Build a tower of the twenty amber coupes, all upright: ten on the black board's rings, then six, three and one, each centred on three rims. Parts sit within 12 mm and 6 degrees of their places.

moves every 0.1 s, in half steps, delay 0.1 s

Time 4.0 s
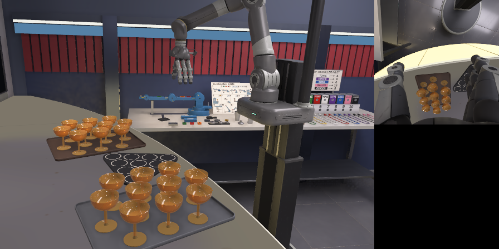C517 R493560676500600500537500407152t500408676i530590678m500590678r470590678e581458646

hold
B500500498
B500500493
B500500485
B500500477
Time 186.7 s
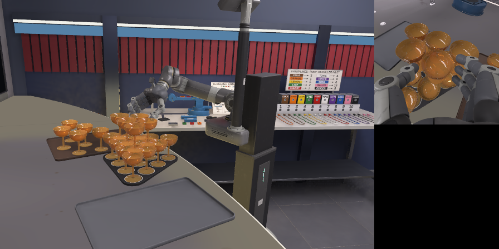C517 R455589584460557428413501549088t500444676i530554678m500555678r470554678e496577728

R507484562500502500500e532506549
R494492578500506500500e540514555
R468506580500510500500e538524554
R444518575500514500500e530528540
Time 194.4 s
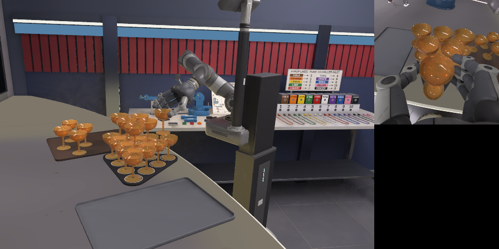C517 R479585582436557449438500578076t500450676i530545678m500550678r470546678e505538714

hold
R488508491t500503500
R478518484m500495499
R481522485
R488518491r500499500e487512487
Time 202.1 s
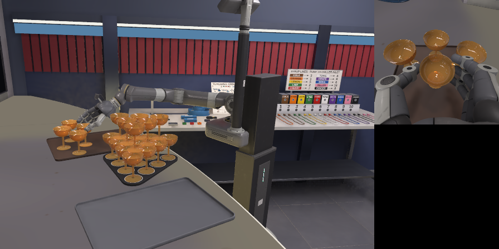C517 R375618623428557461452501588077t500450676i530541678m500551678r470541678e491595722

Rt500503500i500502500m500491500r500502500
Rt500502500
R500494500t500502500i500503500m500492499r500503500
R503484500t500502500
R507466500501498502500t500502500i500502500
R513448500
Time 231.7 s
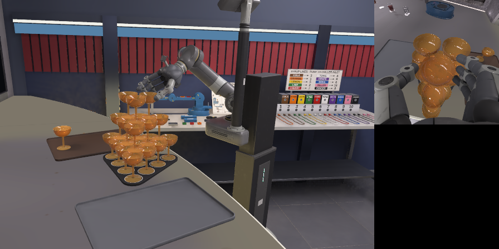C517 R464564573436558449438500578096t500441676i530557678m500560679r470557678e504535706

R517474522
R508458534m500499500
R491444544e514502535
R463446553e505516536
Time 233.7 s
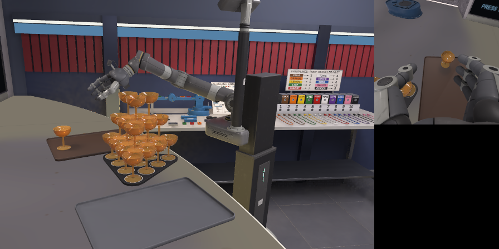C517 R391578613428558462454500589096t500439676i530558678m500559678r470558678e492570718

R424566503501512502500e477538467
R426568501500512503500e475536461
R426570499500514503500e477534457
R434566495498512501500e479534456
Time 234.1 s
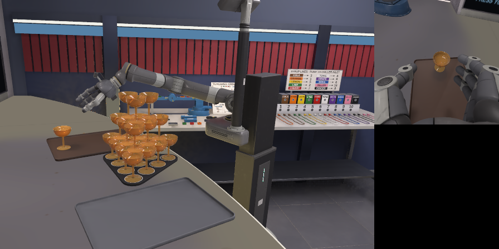C517 R374594614425558470462500593096t500439676i530558678m500559678r470558678e487578709

R444556492498510501500e482530461
R456544496e487526470
R471530495500504503500
R483518498
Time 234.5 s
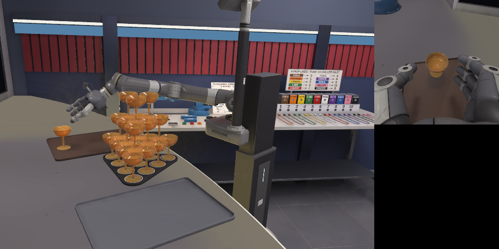C517 R363604613423558473467500594096t500439676i530558678m500559678r470558678e483583702

hold
hold
R502498499
hold
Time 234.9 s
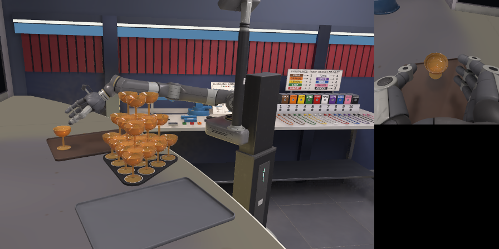C517 R363605613423558473467500594096t500439676i530558678m500559678r470558678e483584701

hold
hold
R482522493500502500500
R462544486
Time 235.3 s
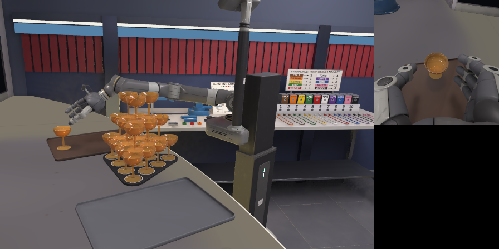C517 R361606613423558474468500595096t500439676i530558678m500559678r470558678e483584700

R457556483e489530456
R462548486e489532463
R474532492
R485520494
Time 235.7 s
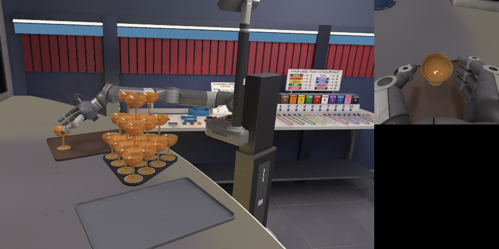C517 R353617609423558474468500595096t500439676i530558678m500559678r470558678e481590691

hold
R498502501
hold
hold
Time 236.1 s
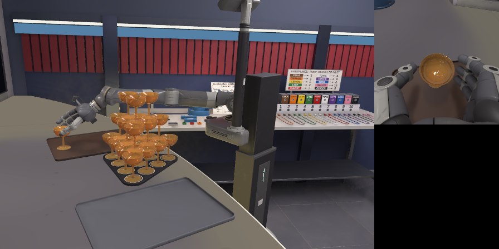C517 R352618609423558474468500595096t500439676i530558678m500559678r470558678e481590690

hold
R502498499t500508500i500491500m500491500r500491500
Rt500502500i500499500m500499500r500499500
Rt500505500i500497500m500498500r500497500
Rt500504500i500495500m500495500r500495500
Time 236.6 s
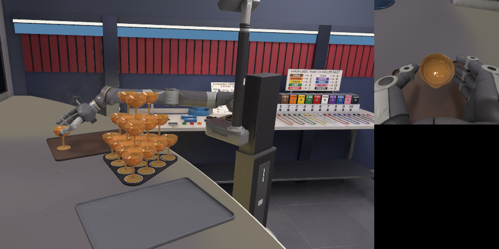C517 R352618609423558474468500595089t500443676i530555678m500555678r470555678e481590690

Rt500508500i500495500m500495500r500495500
Rt500504500i500495500m500495500r500495500
Rt500504500i500496500m500495500r500496500
Rt500503500m500497500
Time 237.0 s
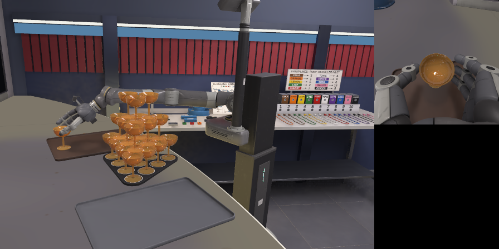C517 R352618609423558474468500595078t500448676i530549678m500550678r470549678e481590690

Rt500508499i500496500m500495500r500496500
Rt500512499i500494500m500494500r500494500
hold
Rt500510499i500495500m500491499r500495500
Rt500506499m500491499
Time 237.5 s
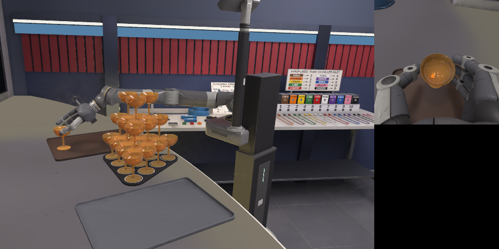C517 R352618609423558474468500595075t500453676i530543678m500551678r470543678e481590690

Rt500503500i500499500m500491499r500499500
Rt500502500i500501500m500492500r500501500
Rt500501500i500502500m500493500r500502500
R501496502t500501500
R501490502498500501500i500502500r500502500
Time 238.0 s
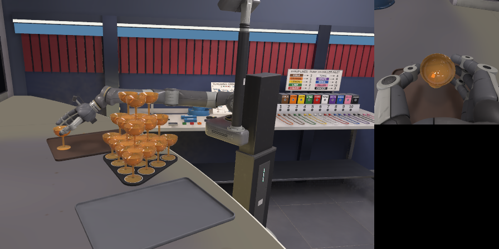C517 R352618609423558474468500595076t500452676i530542678m500551678r470543678e481590690

R503476500t500501500m500495500
R507460500
R515440496500498500500i500501500r500501500
R521424494500496500500e502470506
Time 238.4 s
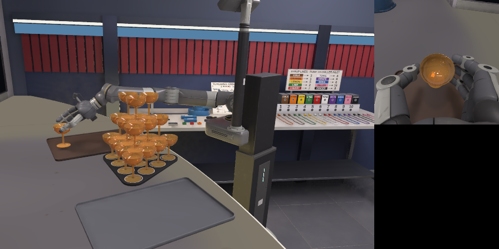C517 R353612609422557473468500595076t500450676i530544678m500550679r470544678e481586691

R530412493500494500500
R537408489500492500500
R545406486500490500500
R552408483502490499500i500501500r500501500e511456512
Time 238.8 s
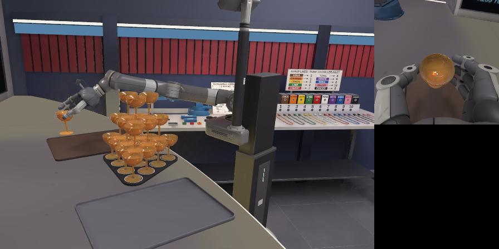C517 R360592607423557469463500593076t500450676i530544678m500550679r470544678e483576695

R557412482502490499500e511460512
R561416481499488498500e511460514
R564416479499486498500e512462516
R569422478500486500500e511462512
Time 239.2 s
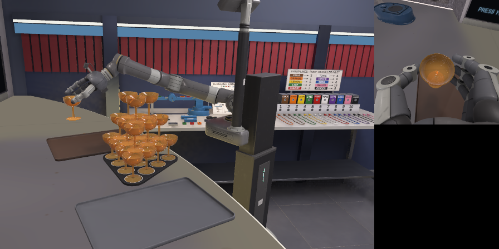C517 R373573602426557463455501590076t500450676i530545678m500550679r470545678e485568698

R570426477502486499500e514462512
R573428474502486499500e513464507
R575428473500486500500e513464507
R576434475499486498500e514464505
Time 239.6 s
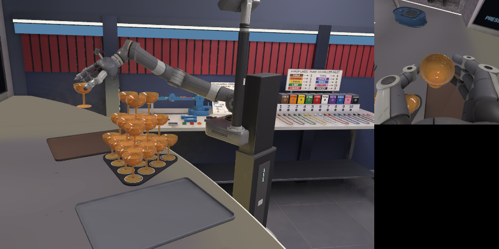C517 R389557597430557456446500584076t500450676i530545678m500550679r470545678e488560701

R578436473499486498500e515464503
R581436471500486500500e514466502
R583438470502486499500e516462498
R584442471500486497500e516464498
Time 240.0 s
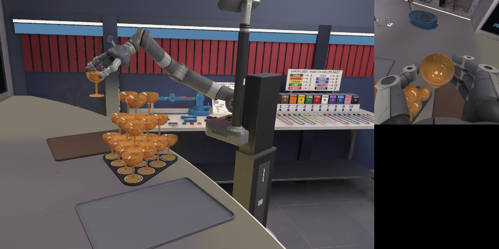C517 R407542590435556449438500578076t500450676i530545678m500550679r470545678e492551701

R584446471499486498500e516468498
R585448470500486500500e515466493
R589452468500488500500e516468495
R592460465500488500500e516468495
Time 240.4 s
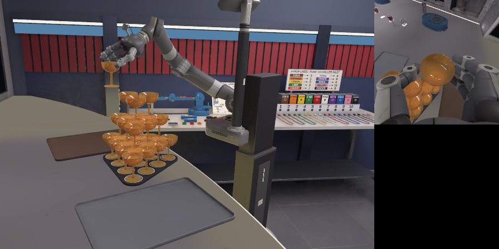C517 R426530584441557443430500572076t500450676i530545678m500550679r470545678e496544701

R593472467502488499500e516472495
R595484466500490497500e515476496
R589502465499490498500e510484500
R571522468500492500500e504496505
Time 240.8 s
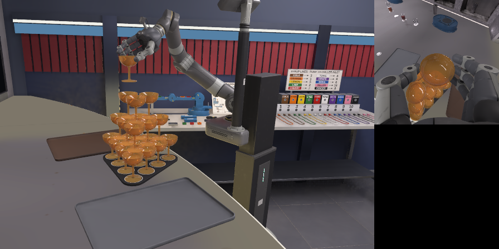C517 R447525576446557438425500566076t500450676i530545678m500550679r470545678e499539701

R546532475500494500500
R521532481
R506522488500496497500
hold
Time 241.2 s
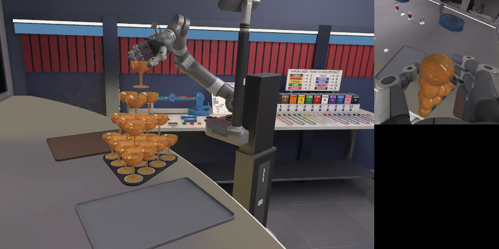C517 R456532571448557437423500564076t500450676i530545678m500550679r470545678e498540701

hold
hold
hold
hold
R492510489501500502500
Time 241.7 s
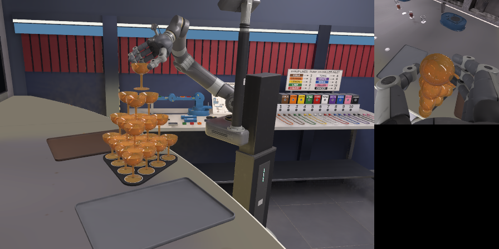C517 R456532570449557436422501563076t500450676i530545678m500550679r470545678e498540701

R483520478
R484522479
R489520488498502501500
R498514497e492512499
